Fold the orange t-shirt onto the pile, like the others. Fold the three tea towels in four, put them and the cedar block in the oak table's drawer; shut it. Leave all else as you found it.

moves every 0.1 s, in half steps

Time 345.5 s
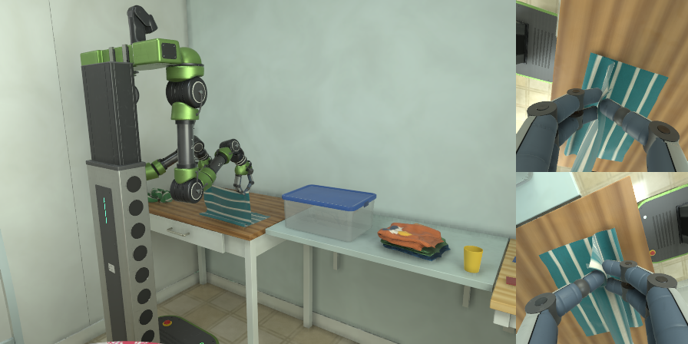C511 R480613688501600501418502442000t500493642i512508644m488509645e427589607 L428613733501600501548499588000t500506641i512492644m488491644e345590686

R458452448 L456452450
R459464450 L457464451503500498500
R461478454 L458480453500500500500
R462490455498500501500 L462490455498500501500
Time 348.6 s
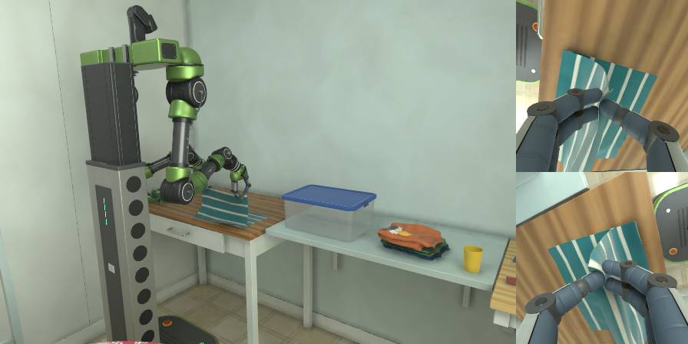C511 R479619689514598516420521443000t500493642i512508644m488509645e421587594 L426619734514598516546479586000t500506641i512492644m488491644e331588681

R535560539515500486500 L534562541516498488500i500514494
R534560541513500487500 L533560539516500488500
R532556537514498489500 L532556537513500487500
R532554537514498489500 L530552535512500488500
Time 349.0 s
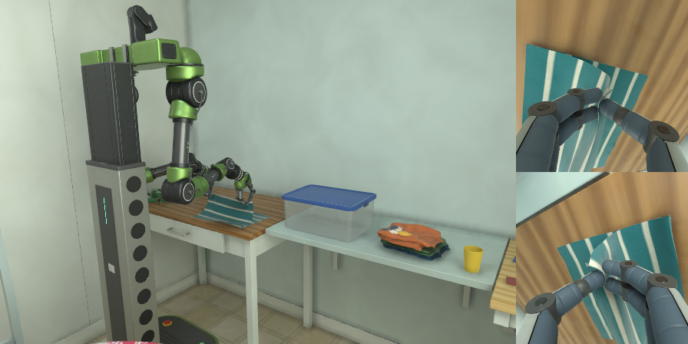C511 R485629696520595524422530445000t500493642i512508644m488509645e422587596 L432629740520595524544470585000t500506641i512492644m488491644e333589681

R530550535513500490500 L530550535512500488500
R530548535513500490500 L532550534513500490500
R529548534513500490500 L529548534513500490500
R528546532513500490500 L528546532513500490500
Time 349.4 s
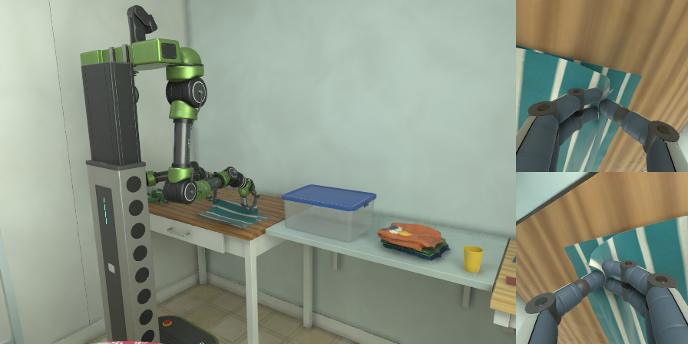C511 R491637702525592530424538447000t500494642i512509644m488509645e423588599 L437638746525592530542462582000t500506641i512492644m488491644e336589682

R525542530513500490500 L526540531512500488500
R521536527513500490500 L524538528512500488500
R519532524511500491500 L519534524511500491500
R518528522508500493500 L517528520508500493500
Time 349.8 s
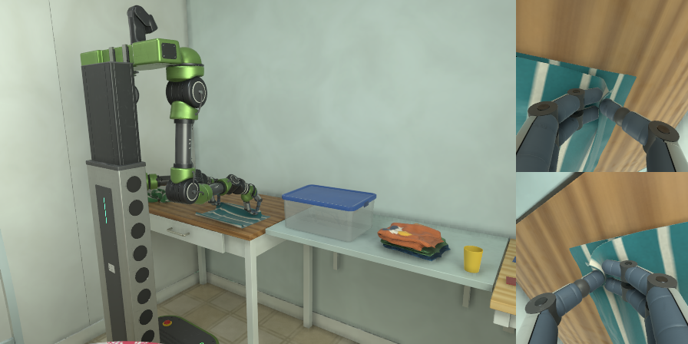C511 R495644707530588536426546450000t500494642i512509644m488510645e424589602 L441644751530588536539454580000t500506641i512492644m488491644e339589683

R516524519506500494500 L515524517507500496500
R513520513504500495500 L514520515504500495500t500485492
R508512509
L503504505
